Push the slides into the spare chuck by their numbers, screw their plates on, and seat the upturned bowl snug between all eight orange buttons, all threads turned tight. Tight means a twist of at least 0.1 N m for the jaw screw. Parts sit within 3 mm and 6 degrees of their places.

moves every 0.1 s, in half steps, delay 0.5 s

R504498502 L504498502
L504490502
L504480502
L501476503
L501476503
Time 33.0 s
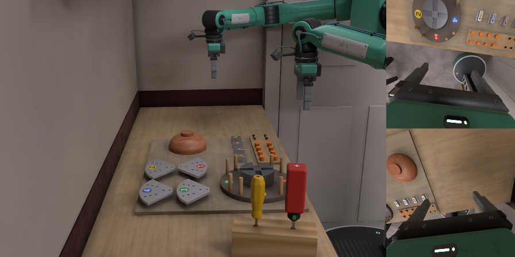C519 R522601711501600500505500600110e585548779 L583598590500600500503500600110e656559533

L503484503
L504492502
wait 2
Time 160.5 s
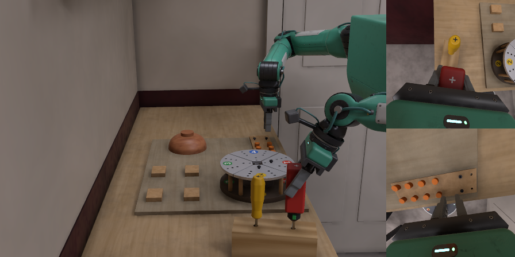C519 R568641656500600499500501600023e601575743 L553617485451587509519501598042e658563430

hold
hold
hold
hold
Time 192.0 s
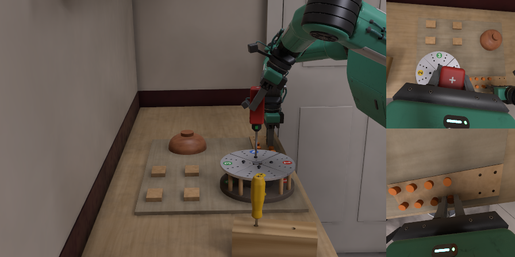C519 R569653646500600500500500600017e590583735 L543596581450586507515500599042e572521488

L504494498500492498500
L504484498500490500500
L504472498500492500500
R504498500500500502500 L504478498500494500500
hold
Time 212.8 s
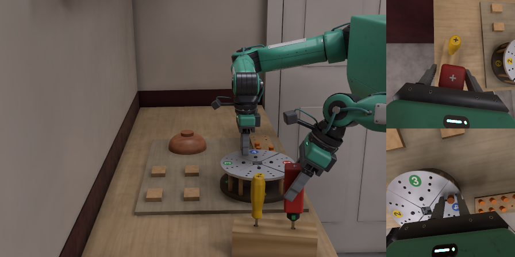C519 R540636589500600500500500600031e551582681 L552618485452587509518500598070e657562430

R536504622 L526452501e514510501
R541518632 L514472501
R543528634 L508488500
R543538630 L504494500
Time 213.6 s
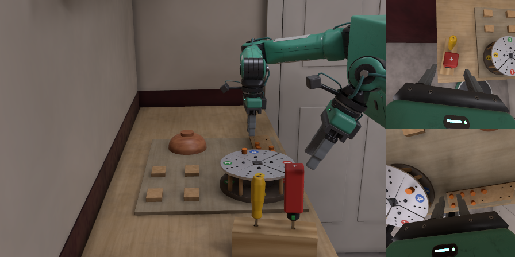C519 R549631619500600500500500600031e562578708 L563598483452587509518500598070e668568431

R503550512
R500530500
R502514498
hold
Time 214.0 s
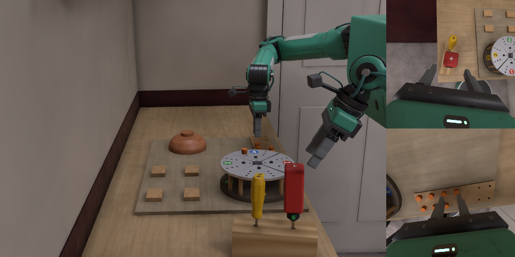C519 R557643644500600500500500600031e583580731 L563598483452587509518500598070e668568431

hold
hold
hold
hold
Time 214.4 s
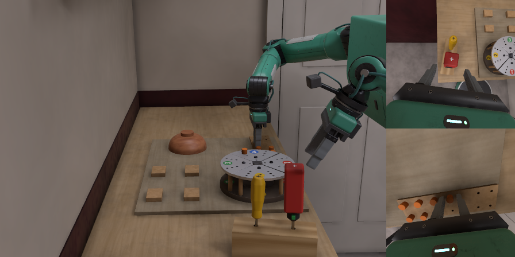C519 R558653647500600500500500600031e588583734 L563598483452587509518500598070e668568431

hold
R502500500 L504498500
hold
L502500500
R500498500
hold
R502498500500500500469
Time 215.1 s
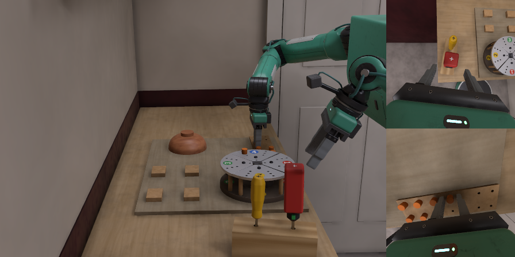C519 R558653647500600500500500600031e588583733 L563598483452587509518500598070e668568431

hold
hold
hold
hold
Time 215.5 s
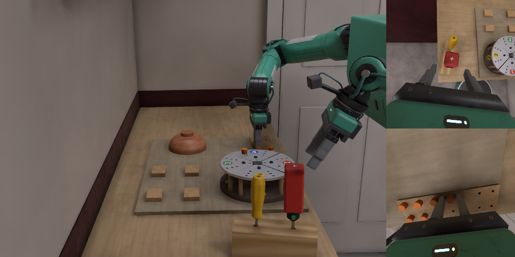C519 R558653647500600500500500600031e588583733 L563598482452587509518500598070e668568431

hold
R502488502e496486500
R502476502e498484504
R502464502
R502456496
R501444474
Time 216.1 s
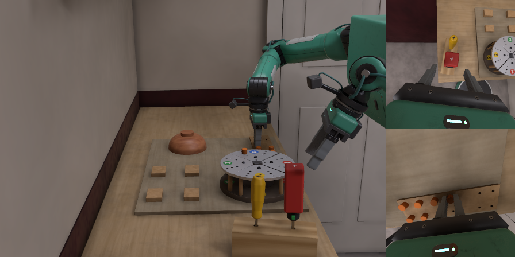C519 R558653646500600500500500600017e588584733 L563598482452587509518500598070e668568431

R499438446
R497442412
R496452388
R496458378e404496389
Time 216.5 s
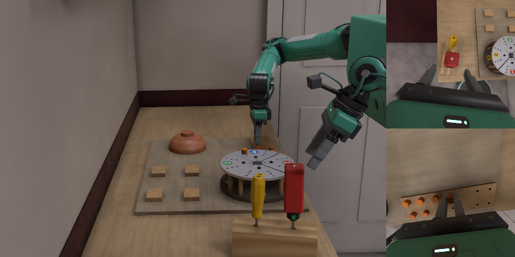C519 R558648647500600500500500600017e588581734 L563598482452587509518500598070e668568431

R500464376
R500468378
R498472384
R499484400
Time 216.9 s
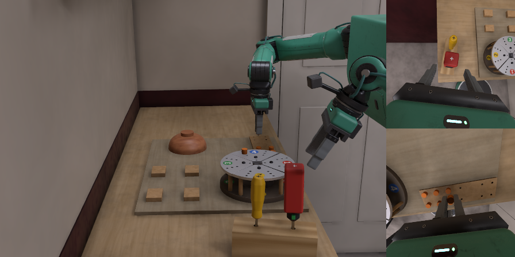C519 R558636635500600500500500600017e577579725 L563598483452587509518500598070e668568431

R500498422
R500514454 L502496504
R501524482
R500518498
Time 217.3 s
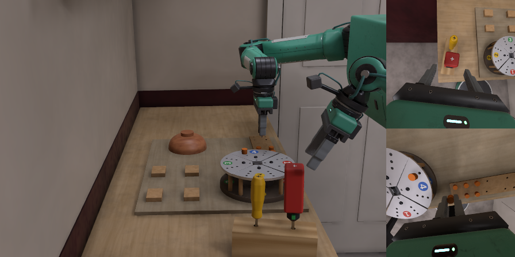C519 R557629611500600501500499600017e558579700 L563598482452587509518500598070e668568431

R502508502
R502504502
hold
R502498502
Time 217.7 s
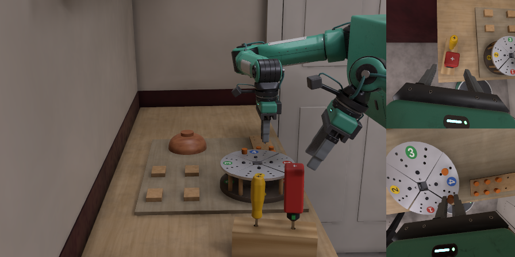C519 R556628589500600501500499600017e551579682 L563598482452587509518500598070e668568431

hold
hold
hold
R502498504
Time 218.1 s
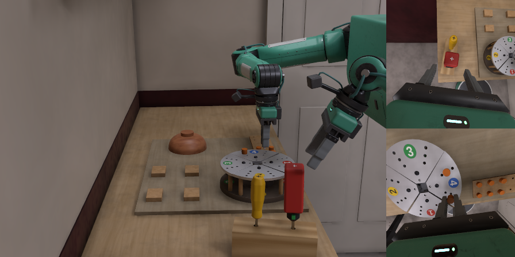C519 R556630589500600500500500600017e551581681 L563598483452587509518500598070e668568431

hold
hold
hold
hold
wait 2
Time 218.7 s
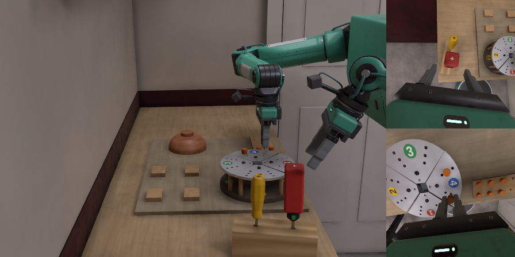C519 R556631589500600500500500600017e551581681 L563598482452587509518500598070e668568431

R502510504
R502520504
R502520502
R502514502
R502512502
R502510502
R502506502
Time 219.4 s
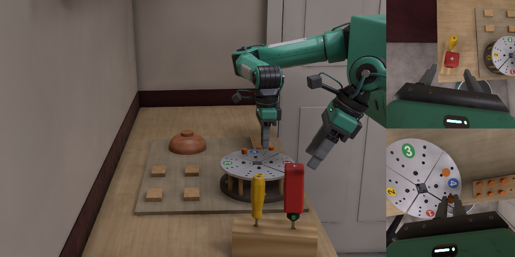C519 R556632589500600500500500600017e551582681 L563598482452587509518500598070e668568431

hold
hold
R502500502500500500514
hold
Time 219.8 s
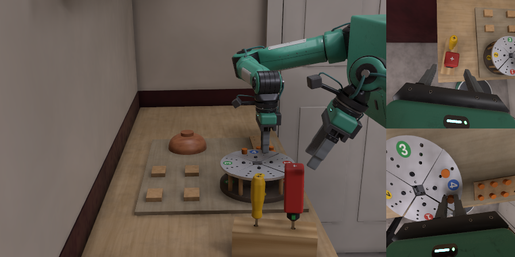C519 R556636589500600500500500600017e552584682 L563598482452587509518500598070e668568431

hold
hold
hold
hold
R502478502
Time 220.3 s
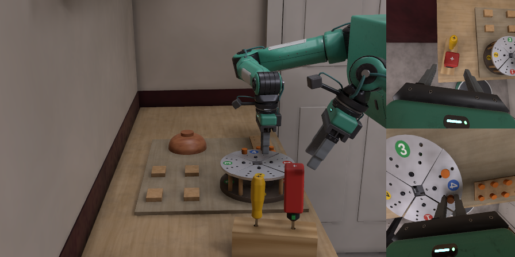C519 R556636589500600500500500600030e552584682 L563598482452587509518500598070e668568431

R502460506
R507462524
R514474545
R522492575
R529508599
R532520610
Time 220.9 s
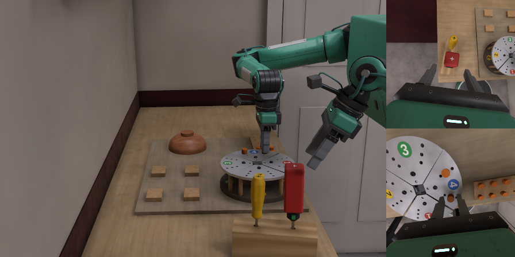C519 R556633589500600500500500600031e552583681 L563598482452587509518500598070e668568431

R534528612
R534538610
R531546605
R524554585
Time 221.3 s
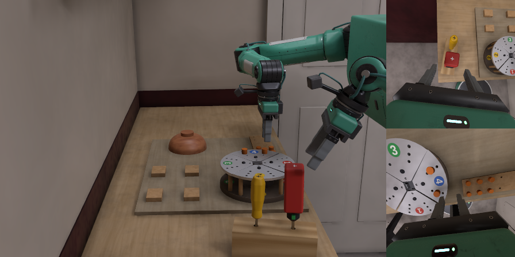C519 R559630601500600500500500600031e554580691 L563598482452587509518500598070e668568431

R517560557
R510558530
R503550510
R500532502
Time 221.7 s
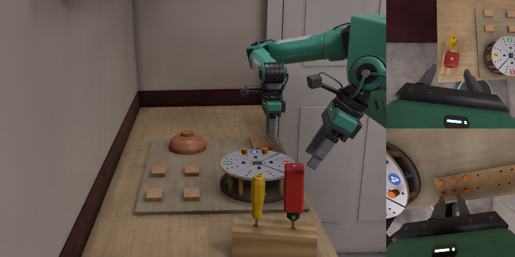C519 R566637626500600500500500600031e569581715 L563598482452587509518500598070e668568431

R502514498
hold
hold
hold
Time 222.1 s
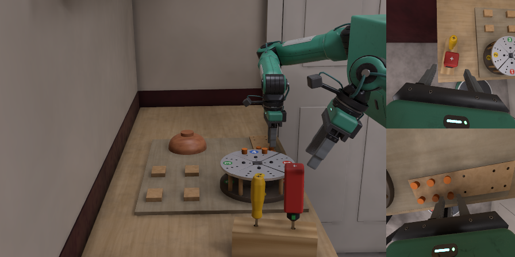C519 R569650636500600500500500600031e581585728 L563598483452587509518500598070e668568431

hold
hold
hold
hold
R502500502500500500469
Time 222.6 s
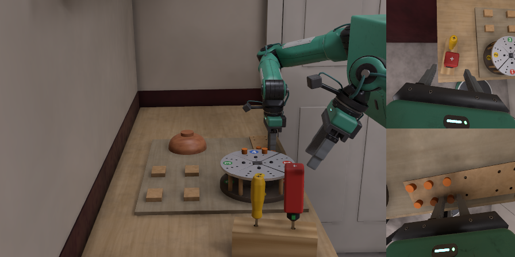C519 R569653636500600500500500600031e582587727 L563598482452587509518500598070e668568431

hold
hold
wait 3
R500488502
R502476502
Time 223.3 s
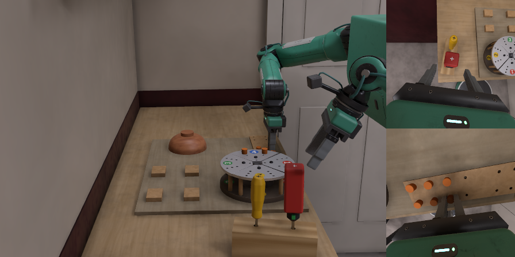C519 R569653636500600500500500600017e582587727 L563598482452587509518500598070e668568431

R502464502
R500454498
R487440479e469472482
R470432456
R450436430
R439446411
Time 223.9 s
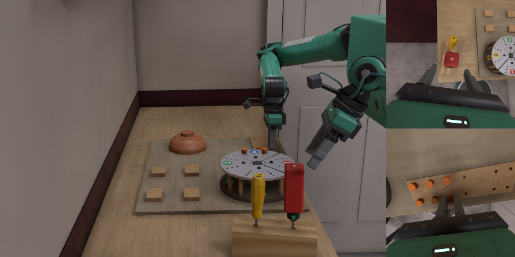C519 R569650636500600500500500600017e582586727 L563598482452587509518500598070e668568431

R435456401
R433462401
R433468401
R433474399
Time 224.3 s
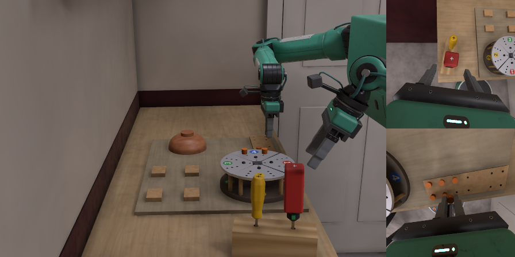C519 R566638631500600500500500600017e575581723 L563598483452587509518500598070e668568431

R433482401
R433490405
R444504421
R457518440
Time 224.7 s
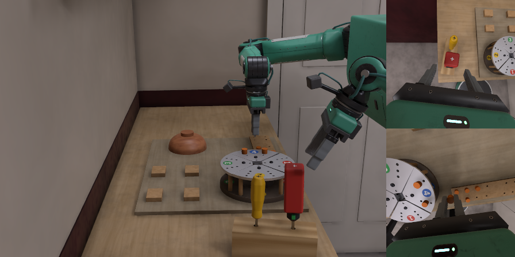C519 R549627607501600501500499600017e559578702 L563598482452587509518500598070e668568431

R474526467
R489526489
R498520500
R502510504
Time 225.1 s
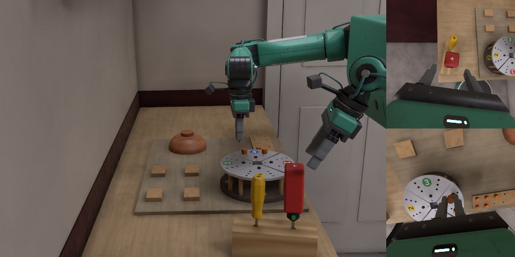C519 R534624585501600501500499600017e549576679 L563598482452587509518500598070e668568431

R502504504
hold
hold
hold
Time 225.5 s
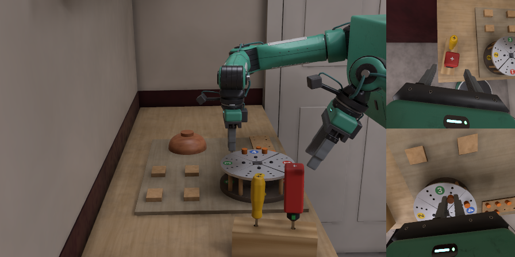C519 R529630578500600500500500600017e548577669 L563598482452587509518500598070e668568431

hold
hold
hold
R502508502
R502518502
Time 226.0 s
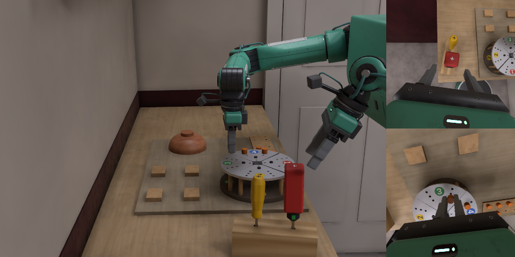C519 R529631578500600500500500600017e548578669 L563598482452587509518500598070e668568431

R502518502
R502512504
R502510504
R502508502
R500506500
R500504498
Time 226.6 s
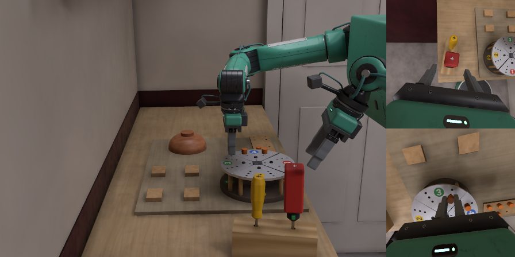C519 R529632578500600500500500600017e548579669 L563598482452587509518500598070e668568431

hold
R502498500
hold
hold
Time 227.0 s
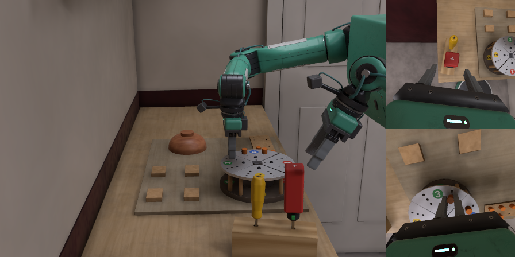C519 R529636579500600500500500600017e548581669 L563598482452587509518500598070e668568431

R502498500498500500514
hold
hold
hold
hold
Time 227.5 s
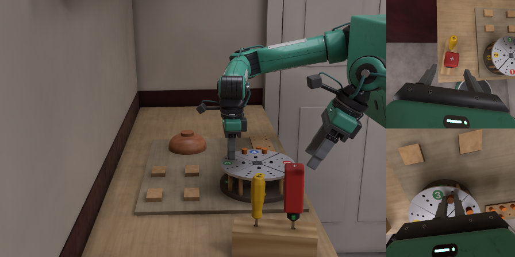C519 R529636578500600501500499600017e548581669 L563598482452587509518500598070e668568431

hold
R502478502
R504460506
R513456523
R525466549
R538480578
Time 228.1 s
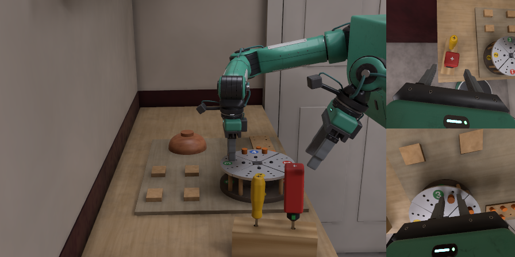C519 R529636578500600500500500600031e548581669 L563598482452587509518500598070e668568431

R549492600
R556504611
R558514613
R558522613
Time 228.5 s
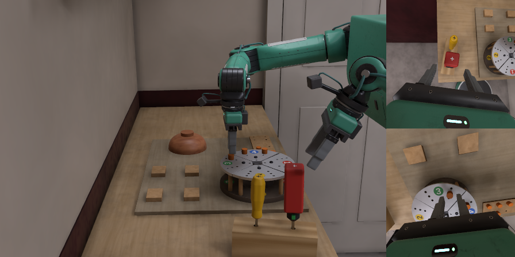C519 R529631579500600500500500600031e548578671 L563598482452587509518500598070e668568431

R558526613
R556538609
R551550601
R540562578
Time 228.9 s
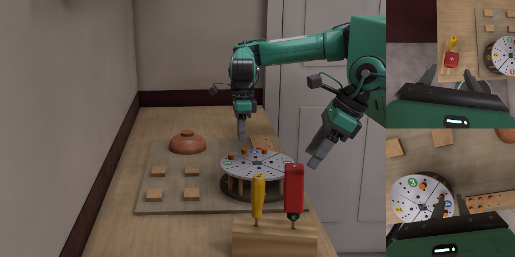C519 R538627597500600499500501600031e554577692 L563598483452587509518500598070e668568431

R527568551
R513564525
R502550508
R500532500
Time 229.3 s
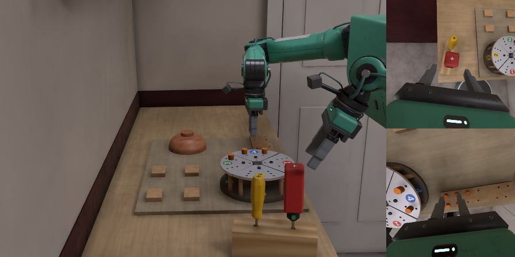C519 R552634624500600499500501600031e568579716 L563598482452587509518500598070e668568431

R502514500
hold
hold
hold
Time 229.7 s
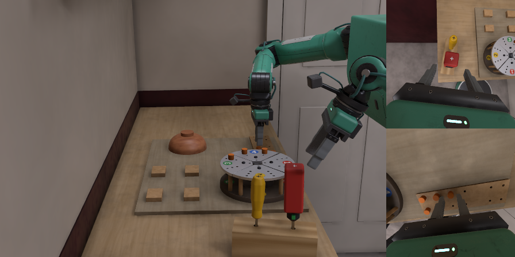C519 R558648636500600500500500600031e580584726 L563598483452587509518500598070e668568431

hold
hold
R500500500
hold
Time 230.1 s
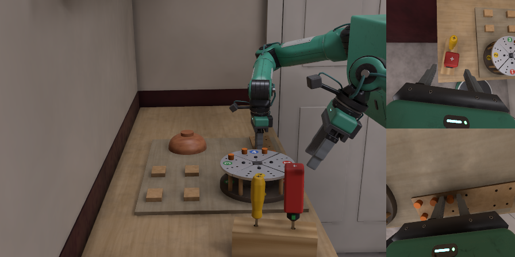C519 R558653636500600500500500600031e580586726 L563598482452587509518500598070e668568431

R502500500
hold
hold
R502498502500500500469
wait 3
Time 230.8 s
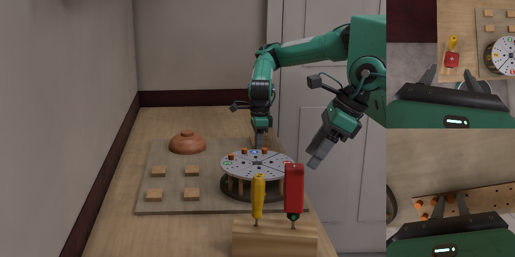C519 R558653636500600500500500600031e580586726 L563598482452587509518500598070e668568431

hold
hold
R502488500
R502476502e496486500
R502464502e494476502
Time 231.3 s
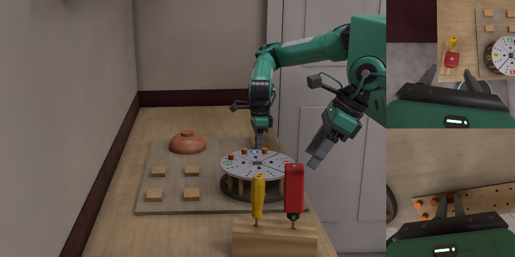C519 R558653636500600500500500600017e580586726 L563598482452587509518500598070e668568431

R502454496
R507438472
R511426443
R515430413
R518442389
